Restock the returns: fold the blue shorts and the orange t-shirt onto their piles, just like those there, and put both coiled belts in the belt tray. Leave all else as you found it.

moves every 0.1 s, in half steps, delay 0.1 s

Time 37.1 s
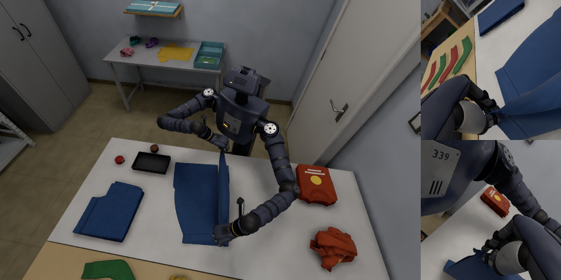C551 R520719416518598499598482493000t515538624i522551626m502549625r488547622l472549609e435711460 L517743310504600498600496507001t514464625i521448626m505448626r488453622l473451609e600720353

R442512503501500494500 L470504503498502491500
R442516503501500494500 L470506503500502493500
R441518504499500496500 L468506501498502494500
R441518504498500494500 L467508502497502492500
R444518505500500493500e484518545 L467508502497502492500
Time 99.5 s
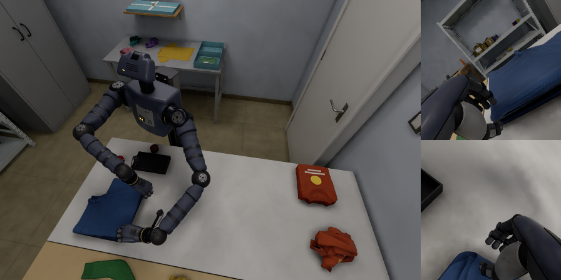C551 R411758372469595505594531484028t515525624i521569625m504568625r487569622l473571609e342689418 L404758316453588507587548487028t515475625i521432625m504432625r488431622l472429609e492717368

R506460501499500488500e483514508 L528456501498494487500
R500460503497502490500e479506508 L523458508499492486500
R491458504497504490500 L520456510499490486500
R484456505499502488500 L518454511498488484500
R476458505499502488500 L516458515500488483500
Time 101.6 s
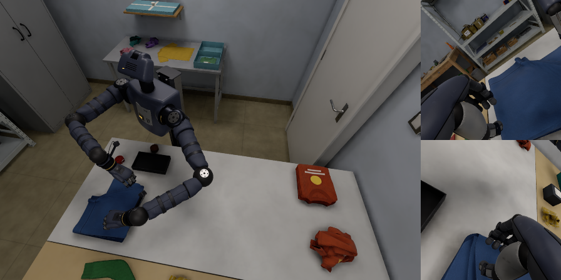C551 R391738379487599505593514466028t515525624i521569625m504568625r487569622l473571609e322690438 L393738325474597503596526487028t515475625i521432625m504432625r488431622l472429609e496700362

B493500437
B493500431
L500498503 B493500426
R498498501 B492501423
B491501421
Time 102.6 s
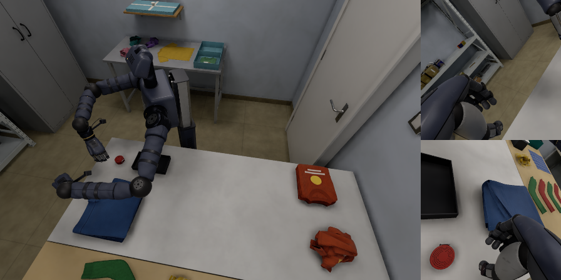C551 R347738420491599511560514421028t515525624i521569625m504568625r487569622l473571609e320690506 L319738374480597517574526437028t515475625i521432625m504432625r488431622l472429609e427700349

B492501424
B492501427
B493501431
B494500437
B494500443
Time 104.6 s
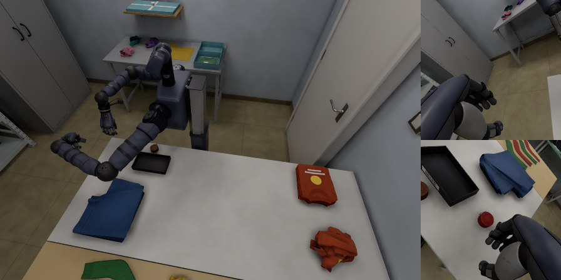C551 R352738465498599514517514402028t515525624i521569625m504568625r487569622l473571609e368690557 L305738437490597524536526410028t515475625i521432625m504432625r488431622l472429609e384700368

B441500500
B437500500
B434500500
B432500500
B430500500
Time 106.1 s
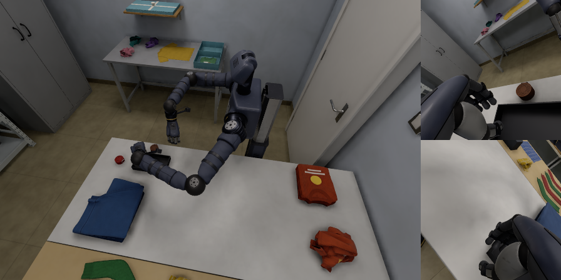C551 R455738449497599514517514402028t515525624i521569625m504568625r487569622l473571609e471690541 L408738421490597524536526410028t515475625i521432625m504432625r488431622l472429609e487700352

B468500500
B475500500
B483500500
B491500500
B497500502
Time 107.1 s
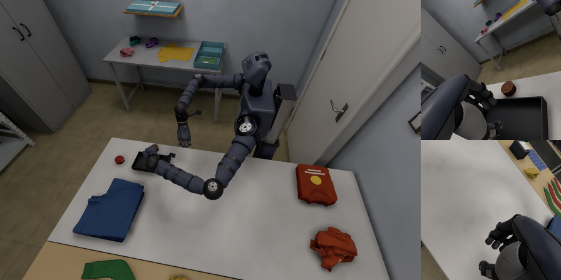C551 R469738442497599514521514403028t515525624i521569625m504568625r487569622l473571609e485690535 L424738412489597524540526412028t515475625i521432625m504432625r488431622l472429609e507700347

R500500497 L500500497 B502500538
B502500543
R502500499500498500500 B502500548
L502500499 B502500554
B502500559
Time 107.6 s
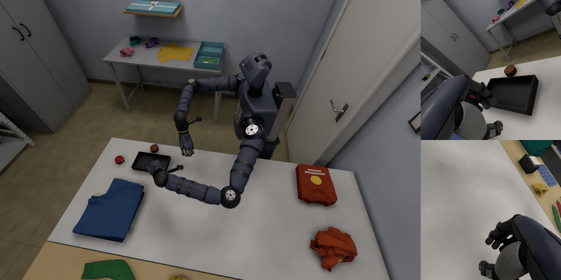C551 R474738425495599513537514408028t515525624i521569625m504568625r487569622l473571609e475690520 L434738388485597522553526420028t515475625i521432625m504432625r488431622l472429609e525700338

B503500563
B503500567
B503500571
L503498500500498500500 B503500575
R502498499 L503498500 B503500577
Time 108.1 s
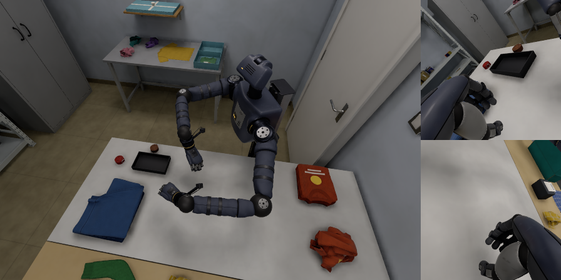C551 R486738400492599511559514420028t515525624i521569625m504568625r487569622l473571609e464690494 L457738355480597517572526436028t515475625i521432625m504432625r488431622l472429609e557700329

L502500499 B503500580
B504500582
B504500583
B504500584
B503500585
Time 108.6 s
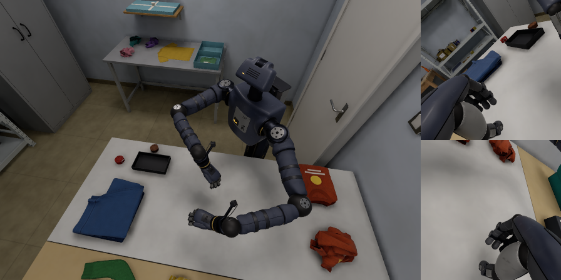C551 R509738376489599508580514442028t515525624i521569625m504568625r487569622l473571609e459690458 L495738323476597510588526461028t515475625i521432625m504432625r488431622l472429609e598700329

B503500585
R501500502 B504500584
B504500583
B503500581
B503500578
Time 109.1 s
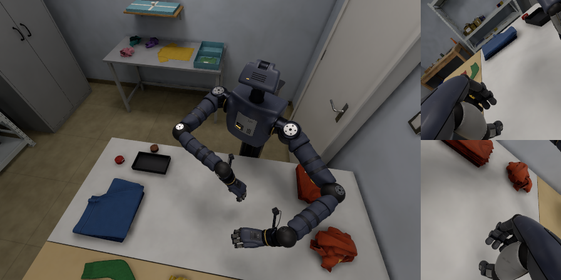C551 R540738359487599504594514470028t515525624i521569625m504568625r487569622l473571609e466690421 L543738305474597502596526491028t515475625i521432625m504432625r488431622l472429609e639700343

B504500576
B504500573
B503500569
B502500565
B502500561
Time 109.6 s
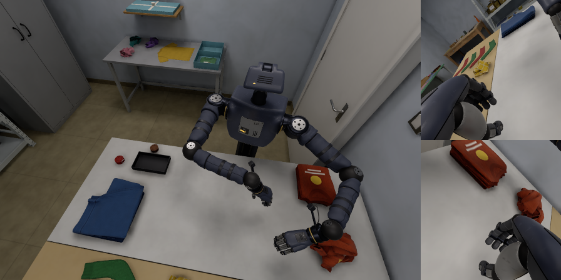C551 R569738353486599500599514498028t515525624i521569625m504568625r487569622l473571609e482690392 L587738302474597495595526518028t515475625i521432625m504432625r488431622l472429609e670700365

B503500556
B503500550
L496500498 B502500545
R497500500 B502500539
B502500533
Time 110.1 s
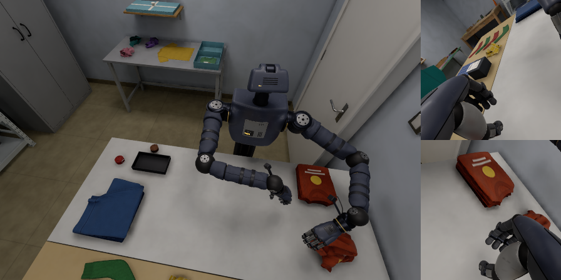C551 R591738354486599498598514517028t515525624i521569625m504568625r487569622l473571609e498690374 L618738307476597490589526536028t515475625i521432625m504432625r488431622l472429609e687700386

B501500527
R497500500 L497500500 B500500521
L497500500500502500500 B501500514
L496498501 B501500508
hold
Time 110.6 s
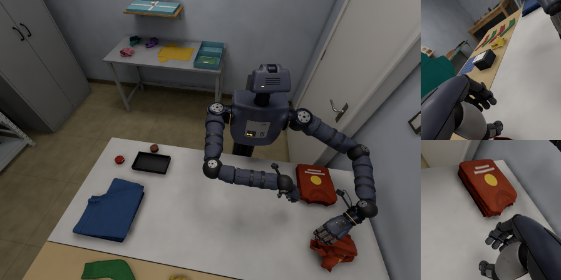C551 R599738355486599496596514525028t515525624i521569625m504568625r487569622l473571609e507690367 L631738311476596488586526543028t515475625i521432625m504432625r488431622l472429609e694700397

hold
hold
hold
hold
R494500492499506496500t500496500i500504500m500504500r500505500l500504500 L501490502500498500500t500503500i500497500m500497500r500496500l500497500
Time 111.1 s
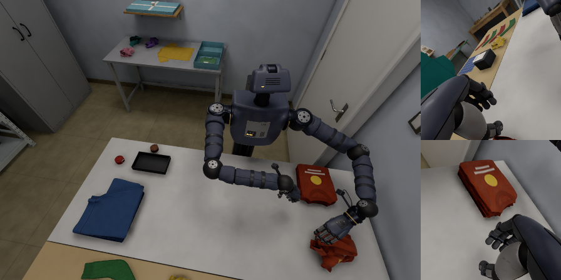C551 R600738355487599496596514525028t515525624i521569625m504568625r487569622l473571609e507690367 L631738311477597488586526543028t515475625i521432625m504432625r488431622l472429609e694700398

R485498484500512493500t500492500i500508500m500509500r500509500l500509500 L501480504498496501500t500511500i500488500m500488500r500489500l500489500
R476496475500518487500l500508500 L498468507497496502500t500515500i500484500m500485500r500485500l501487501
R470496467500524483500 L497460510498494504500m500487500
R470496463498528481500 L496456511500492503500r500493499
R470496463498528481500 L495458514500494503500m500498500l500497500
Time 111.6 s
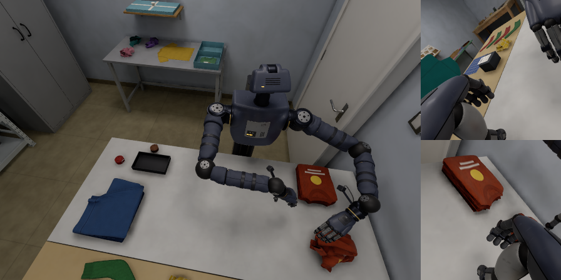C551 R595738349497600497599504509044t515517624i521577625m504577625r487577622l472579609e498693368 L631731313475596486584529547057t515489625i521417625m504417625r488417622l473416610e696698400

R471496464500526480500 L494458515498494504500
R471496464500526480500 L491456514498492504500
R471496464500526483500 L489456516498494504500
R469496466500526483500e456510518 L488458517498494504500
R471496464498528481500e459510518 L488458517498492504500
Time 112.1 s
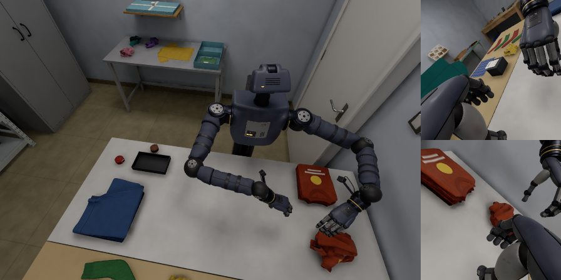C551 R587736339514599495598486484045t515517624i521577625m504577625r487578622l472579609e485698372 L628719317473595483580532551060t515491625i521416625m504416625r488415621l473413610e698695403

R471498464498528481500e460512520 L488456517500492503500
R471496464496526481500 L486456518498492501500
R470496467491524482500 L484456519497490502500
R472498469490524483500 L481458522498488504500
R470496467487524482500 L480456523498488504500
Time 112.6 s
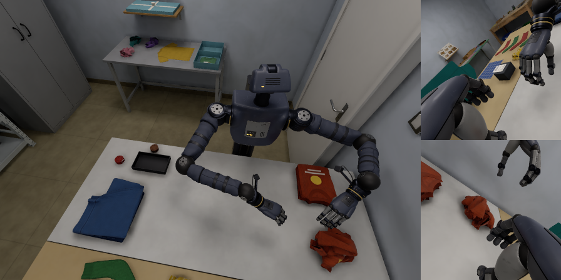C551 R580735329529595485587468462045t515517624i521577625m504577625r487578622l472579609e474701378 L625707321472594478574535557060t515491625i521416625m504416625r488415621l473413610e700691407

R470496467487524482500 L476456525497488502500
R473496468487524482500 L472456526497488502500
R473498468487522482500 L469458528497488502500
R472498466487522482500 L467458530497488502500
R473496468486524481500 L464456529498488504500
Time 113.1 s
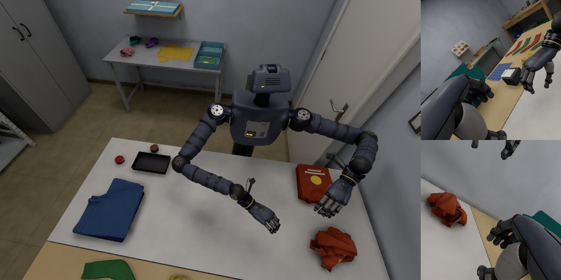C551 R572734319539586467570449450045t515517624i521577625m504577625r487578622l472579609e467710385 L617695328473592472566539564060t515491625i521416625m504416625r488415621l473413610e701687408

R473496468486524481500 L461456532498488504500e492482483
R473496468487524482500 L460456533498488501500
R473496468488524484500 L460458533498488501500
R478498474489520486500 L468466527498490504500
R484500482490514490500 L476476521500494503500
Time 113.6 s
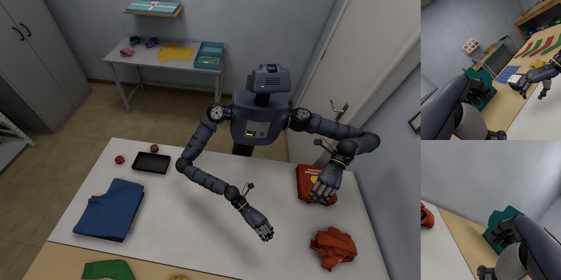C551 R565732310543574448548433444045t515517624i521577625m504577625r487578622l472579609e469727394 L607683337474591467557542571060t515491625i521416625m504416625r488415621l473413610e699684403

R493500490 L488486511
R499498496499502498500
L500500500
R501500502
B500500502
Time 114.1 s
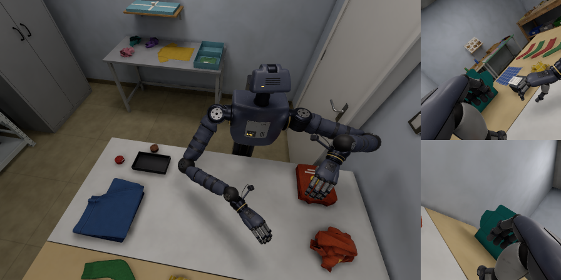C551 R564732308543571444543429444045t515517624i521577625m504577625r487578622l472579609e471733397 L605681339474591467556542572060t515491625i521416625m504416625r488415621l473413610e698682401

B501500510
B503500526
R503500500 L504500499500498500500 B505500543
B506500556
R506500501 B507500563
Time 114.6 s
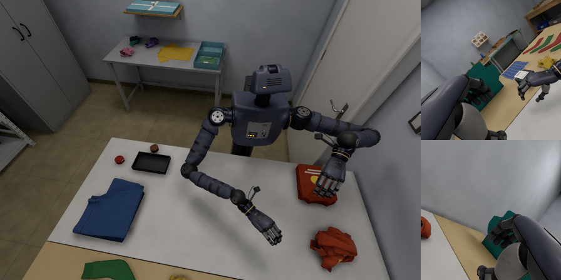C551 R578732306548571448548429448045t515517624i521577625m504577625r487578622l472579609e476733389 L616681341478591465548542577060t515491625i521416625m504416625r488415621l473413610e702682408

R503500500 B507500564
B506500558
B505500547
B504500531
B502500514
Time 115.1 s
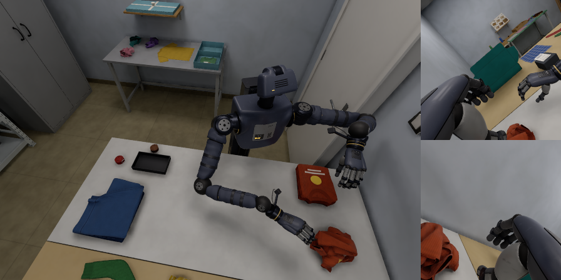C551 R611732308558571459558429459045t515517624i521577625m504577625r487578622l472579609e495733367 L641681350485591461531542585060t515491625i521416625m504416625r488415621l473413610e710682435

R494500499 L494500499
hold
L497498500
hold
hold
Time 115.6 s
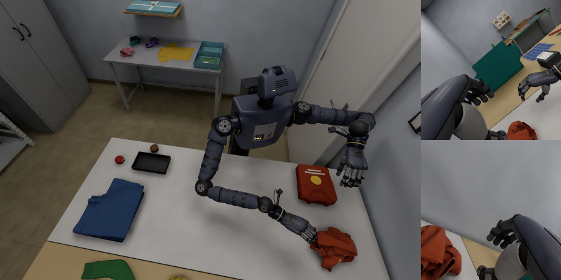C551 R612732308558571460558429460045t515517624i521577625m504577625r487578622l472579609e497733364 L641681351486591460530542586060t515491625i521416625m504416625r488415621l473413610e711682438

hold
hold
R502500499504506499500t500504500i500497500m500497500r500496500l500496500
R503502498510512500500t500505500i500496500m500496500r500495500l500495500
R506504498514516499500i500496500m500496500r500495500l500495500
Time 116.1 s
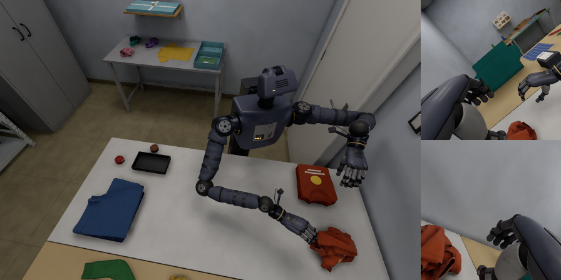C551 R612732308557572460557430457042t515519624i521575625m504576625r487576622l472577609e497734365 L641681350486591461530542586060t515491625i521416625m504416625r488415621l473413610e711682438

R508506497519522498500t500504500i500496500m500496500r500495500l500496500
R508508494522524499500t500500501i500499500m500499500l500497500
R510508493520526500500t501507499i500497500m500498500
R511508494520526500500t500502500m500497500
R512510496520524500500t501510498i500495500
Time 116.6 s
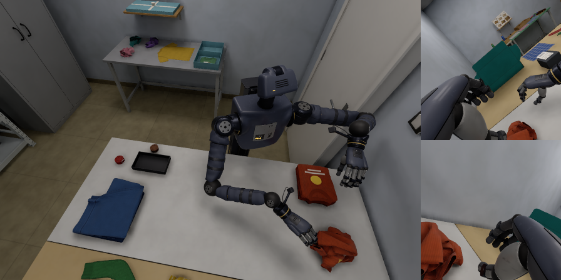C551 R614735307550578462545440434031t515525624i521571625m504572625r487570622l472572609e508741368 L641681350486591461530542586060t515491625i521416625m504416625r488415621l473413610e711682438

R512510493520524500500t499499500i500499500
R512510493522524499500
R512510493522524499500
R512512493519526498500e540492493
R512512493519526498500e532484486
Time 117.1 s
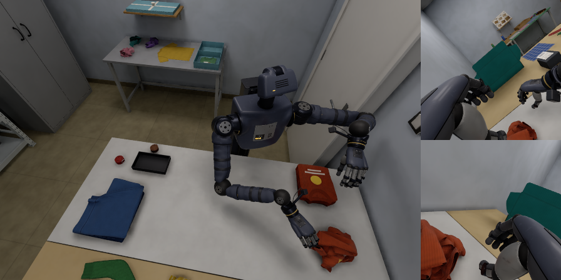C551 R618738305543585469526455415029t515525624i521569625m504569625r487570622l472572609e522744370 L641681350486591461530542586060t515491625i521416625m504416625r488415621l473413610e711682438

R514512492518524497500e537488492
R515514494515526494500
R515514494513528490500
R516516495512528489500
R516516495512528489500
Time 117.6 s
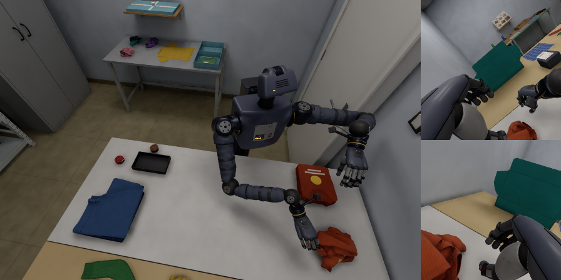C551 R621742303541586471501468405029t515525624i521569625m504569625r487570622l472572609e532742370 L641681350486591461530542586060t515491625i521416625m504416625r488415621l473413610e711682438

R518518494512526489500e535492504
R519518496512526489500e528484491
R519518496512528489500e530480490
R523520498512528489500e533478490
R525520496513528490500e534476492
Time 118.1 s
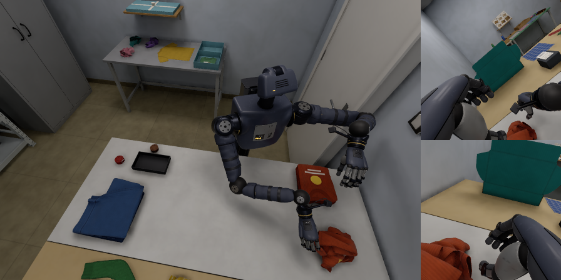C551 R627747302543585470473480406029t515525624i521569625m504569625r487570622l472572609e542740371 L641681350486591461530542586060t515491625i521416625m504416625r488415621l473413610e711682438

R524518495513526490500e535476494
R519514496508522491500e528478494
R513512498505516494500e519484496
R507506500505508496500
R500502500
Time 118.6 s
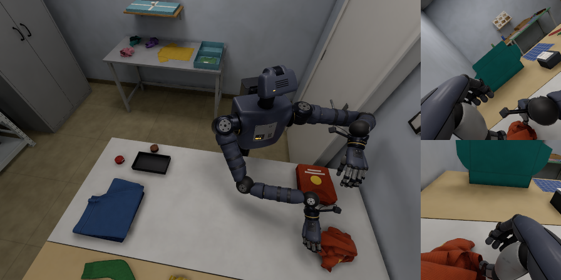C551 R632751301543584468454491412029t515525624i521569625m504569625r487570622l472572609e550734369 L642681350486591461530542586060t515491625i521416625m504416625r488415621l473413610e711682438

hold
hold
R506512495e500492493
R513526490e500484487
R512530486e501480484
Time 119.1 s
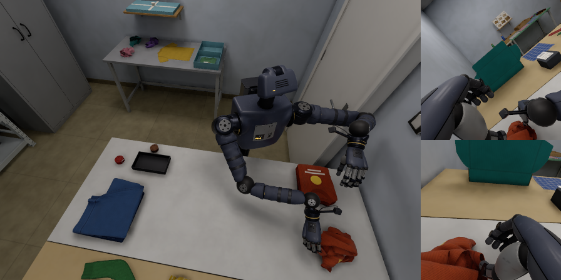C551 R633753300543585469453491412029t515525624i521569625m504569625r487570622l472572609e551734368 L641681351486591460530542586060t515491625i521416625m504416625r488415621l473413610e711682438

R512530486e502480486
R513528488e506480488
R513526490e508482491
R507516492e504488495
hold
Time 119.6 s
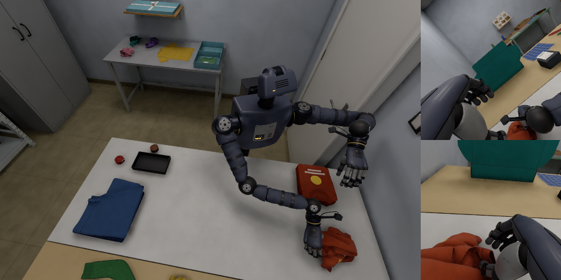C551 R636761297543585469453491412029t515525624i521569625m504569625r487570622l472572609e552728365 L641681350486591461530542586060t515491625i521416625m504416625r488415621l473413610e711682438

hold
hold
Rt500503500i500496500m500496500r500495500l500495500
hold
Rt500503500i500496500m500496500r500494500l500495500
Rt500503500i500496500m500496500r500494500l500495500
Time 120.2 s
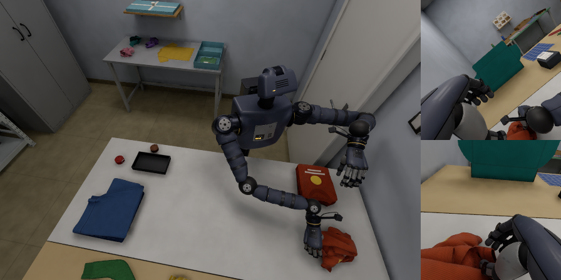C551 R636761297543585469454491412023t515527624i521566625m504566625r487565622l472568609e552728364 L641681350486591461530542586060t515491625i521416625m504416625r488415621l473413610e711682438

Rt500503500i500496500m500496500r500494500l500495500
Rt500503500i500496500m500496500r500494500l500495500
Rt500503500i500496500m500496500r500494500l500495500
Rt500503500i500496500m500496500r500494500l500495500
Rt500504500i500495500m500496500r500494500l500495500
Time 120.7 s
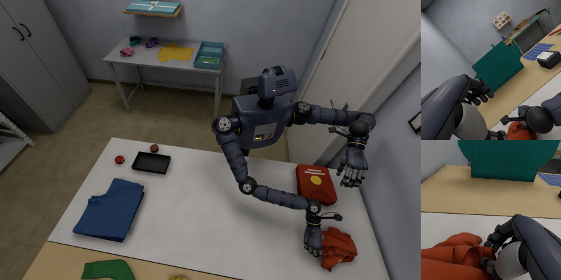C551 R636761297543585469454491412014t515531624i521560625m504560625r487557622l472560609e552728364 L641681350486591461530542586060t515491625i521416625m504416625r488415621l473413610e711682438

Rt500504500i500495500m500496500r500494500l501495500
Rt500504500i500495500m500495500r500494500l501495500
Rt500504500i500495500m500495500r500495499l500495500
Rt500504500i500495500m500495500l500495500
Rt500504500i500495499m500495500l500495500
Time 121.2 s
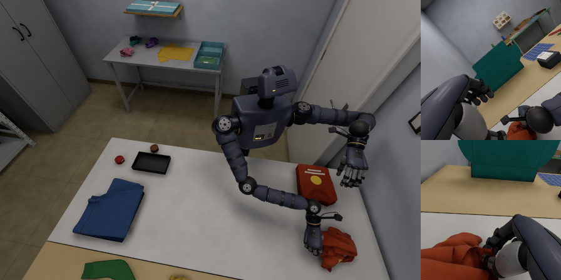C551 R636761297543585469454491412001t515537624i521553626m504553625r487548622l472553609e552728364 L641681350486591461530542586060t515491625i521416625m504416625r488415621l473413610e711682438

Rt500504500i500494499m500495500
Rt500506500m500495500
Rt500507500
Rt500509497m500497498
Rt502522491i498488495m501493496
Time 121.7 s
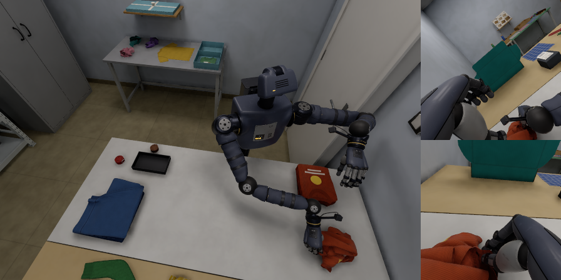C551 R636761297543585469454491412000t515538626i521551626m504549627r487547621l472548609e552728364 L641681350486591461530542586060t515491625i521416625m504416625r488415621l473413610e711682438

Rt504534483i498481491m501489494
Rt505537481i498479490m501489494
hold
hold
Rm501489494
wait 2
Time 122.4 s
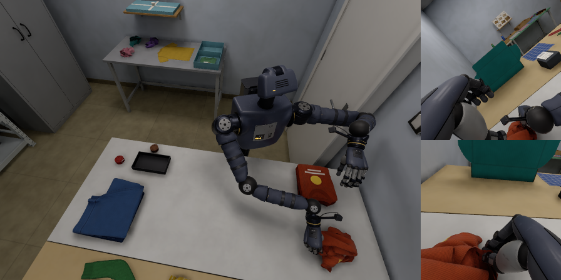C551 R636761297543585469454491412000t515540625i521551626m503548626r487547621l472548609e552728364 L641681350486591461530542586060t515491625i521416625m504416625r488415621l473413610e711682438

hold
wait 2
R500488500498498501500
R500474500498496504500e495482486
R498458501498496507500e492468476
R496450501497494510500e491462472
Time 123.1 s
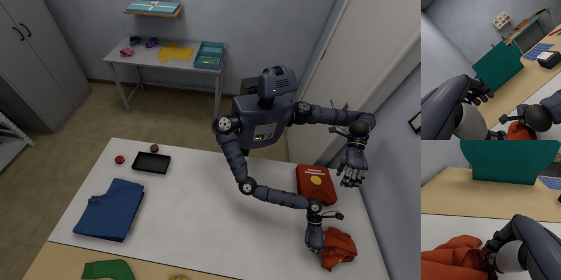C551 R636757297542585469455490411000t515540625i521551626m502547625r487547621l472548609e552726363 L641681350486591460530542586060t515491625i521416625m504416625r488415621l473413610e711682438

R495446504496492511500e487458470
R495446504496492511500e486454471
R495446504497490510500e487452472
R496444505497490510500e485450474
R492444506494490509500e488450474
